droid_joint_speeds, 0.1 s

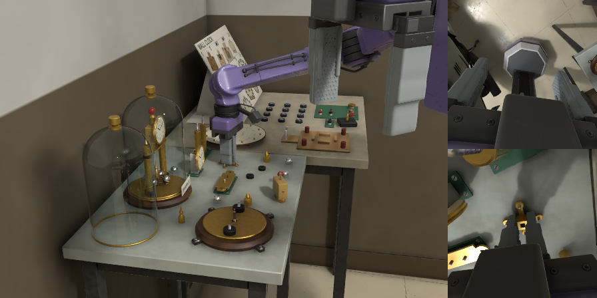R joints 138 122 35 84 -85 -92 55, 280 -656 20, 0 0 -100, -78 -62 0, 14. L joints 142 19 46 82 -8 -99 69, 531 125 414, 0 0 -100, 0 -100 0, 94. Torso joints 821. Base. Camera 836 473 551, -40 -84 -37, -90 44 -2

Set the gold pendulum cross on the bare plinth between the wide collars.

[-0.24, 0.07, 0.47, 0.33, 0.17, -0.42, 0.25, 1.00, 0.01, 0.01, 0.00, 0.01, 0.00, 0.00, 0.00, 0.00, -0.001, 0.000, 0.000, 0.00]
